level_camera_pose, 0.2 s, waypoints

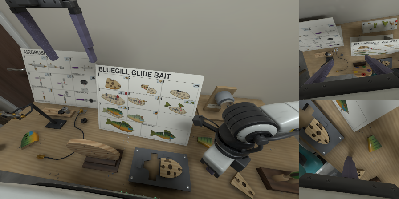R 217 424 67, 12 98 -14, 83 -2 55, 0. L -249 136 322, 0 100 0, 99 0 -12, 128. Base. Head 7 46. Camera 458, 0 72 69, 100 0 0
R554606267512598486583498555000 L438534331500600500599500488128 B500500500 E500500

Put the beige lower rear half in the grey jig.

R555601266512598485583499555040 E499500
